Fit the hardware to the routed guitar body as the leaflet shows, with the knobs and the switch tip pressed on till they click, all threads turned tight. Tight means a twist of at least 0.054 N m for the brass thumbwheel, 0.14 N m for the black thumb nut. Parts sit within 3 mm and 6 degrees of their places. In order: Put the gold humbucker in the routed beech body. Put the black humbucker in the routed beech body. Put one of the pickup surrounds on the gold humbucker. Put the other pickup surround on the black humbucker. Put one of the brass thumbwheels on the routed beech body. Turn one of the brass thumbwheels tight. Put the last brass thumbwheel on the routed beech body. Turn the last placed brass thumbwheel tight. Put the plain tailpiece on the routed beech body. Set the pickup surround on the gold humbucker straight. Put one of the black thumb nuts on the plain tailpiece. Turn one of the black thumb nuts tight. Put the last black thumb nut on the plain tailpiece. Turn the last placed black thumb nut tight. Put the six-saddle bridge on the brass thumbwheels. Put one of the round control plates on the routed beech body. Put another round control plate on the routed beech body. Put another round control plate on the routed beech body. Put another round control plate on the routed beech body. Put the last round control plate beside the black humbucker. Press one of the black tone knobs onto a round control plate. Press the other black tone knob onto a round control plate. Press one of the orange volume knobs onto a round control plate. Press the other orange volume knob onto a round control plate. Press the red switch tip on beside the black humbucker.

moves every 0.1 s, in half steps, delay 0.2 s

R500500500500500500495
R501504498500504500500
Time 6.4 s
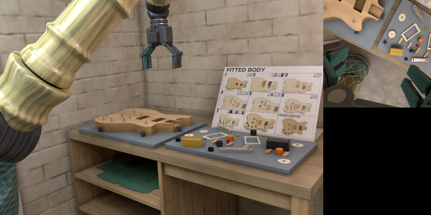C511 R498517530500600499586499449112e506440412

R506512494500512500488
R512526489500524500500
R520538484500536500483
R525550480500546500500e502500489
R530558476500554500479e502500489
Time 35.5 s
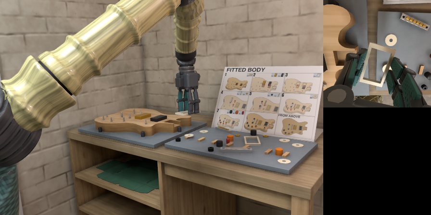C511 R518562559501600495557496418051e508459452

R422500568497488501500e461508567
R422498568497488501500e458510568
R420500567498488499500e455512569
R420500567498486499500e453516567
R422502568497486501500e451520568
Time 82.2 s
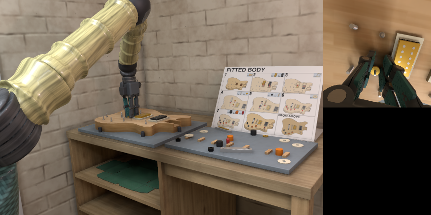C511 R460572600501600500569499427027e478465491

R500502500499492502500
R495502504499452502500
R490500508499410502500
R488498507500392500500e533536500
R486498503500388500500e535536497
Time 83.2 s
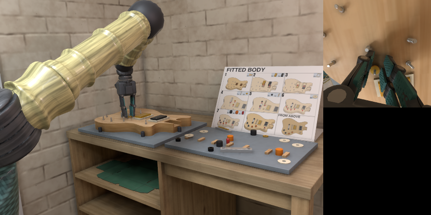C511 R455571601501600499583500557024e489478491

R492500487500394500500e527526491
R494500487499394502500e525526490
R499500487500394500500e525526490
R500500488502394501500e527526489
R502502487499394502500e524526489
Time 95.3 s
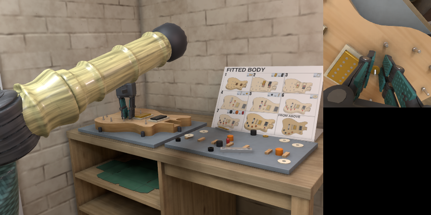C511 R456572594501600499405501530019e504494486

R490502508500602500500e482480510
R491502511500602500500e479478510
R494502513500602500500e478478512
R496502514500606500500e476476511
R498502513501606498500e476476511
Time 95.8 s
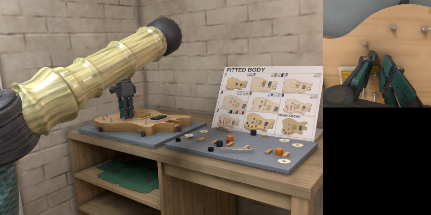C511 R454572596500600499461501592019e498488488

R501502513501606498500e475474510
R504502512500606500500e475476510
R507502512500606500500e476476508
R508502510501608498500e476474508
R511502509499608497500e475474505
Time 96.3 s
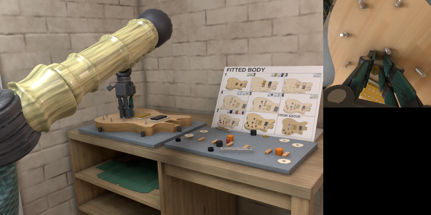C511 R454572600500600499558501581019e492481491

R513500506500610500500e475472505
R512500503501612498500e473466501
R513500499499610497500e471466500
R514500497499610497500e471466500
R510500495499598497500e474468500
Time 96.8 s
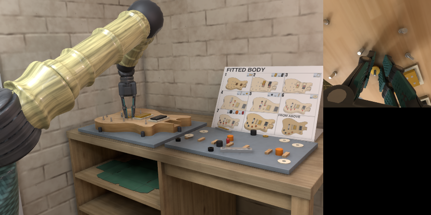C511 R458573601500600499599500490019e485473491

R508500496501578498500
R505500496500548500500
R503500499498520499500
hold
hold
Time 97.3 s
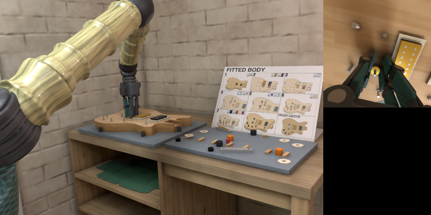C511 R460573600500600499569499428019e480468491

R500500500502500501510
R500500500500500500505
hold
hold
R499498502500486500500
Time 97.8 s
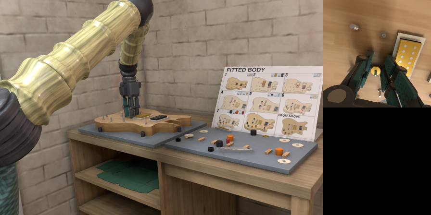C511 R460573600500600499569499427023e480468491

R495498504500444500500
R489496505500406500500e527530499
R485496505500390500500e532536499
R486498503502388501500e530534498
R486498500502388501500e527532499
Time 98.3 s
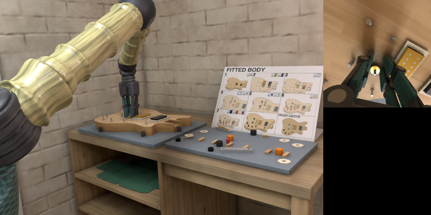C511 R458572601501600499595499469024e485473491

R485500497500388500500e527532499
R489500495500388500500e525528498
R488500492499390502500e525528495
R490498489500392500500e524526492
R493500488500394500500e525526490
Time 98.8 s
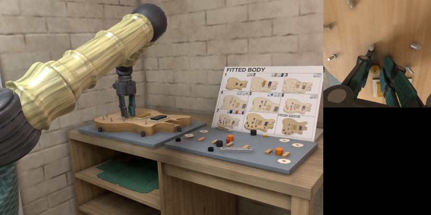C511 R455572600501600499573500569024e492481491

R496500488499394502500e525526490
R499500487499394502500e525526490
R502502487500394500500e524526489
R503502488500394500500e524526489
R508502488499396502500e524526489
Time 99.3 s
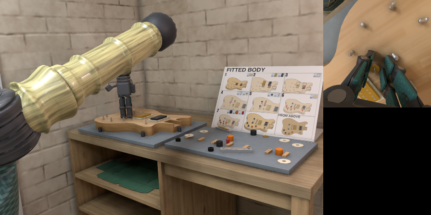C511 R454572597501600499480501598024e498488488

R508504491499398502500e521524490
R507504493500410500500e517524492
R506504494500426500500e513520494
R506502499500452500500
R503502499500480500492
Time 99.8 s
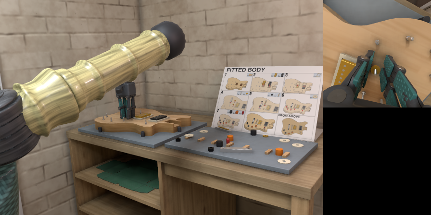C511 R456572594501600499410501543024e504495486

hold
hold
hold
R500502500500502500500
R497502501500532500496
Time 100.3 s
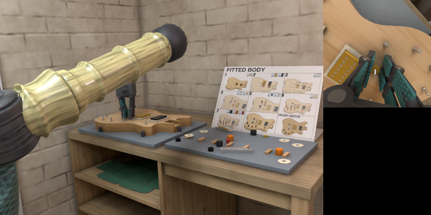C511 R456572594501600500404501529019e504495486

R492502504500574500500e488486507
R490502508498596499500e483482508
R492502509500602500500e481480511
R492502512500604500500e480476508
R494502513500606500500e476474511
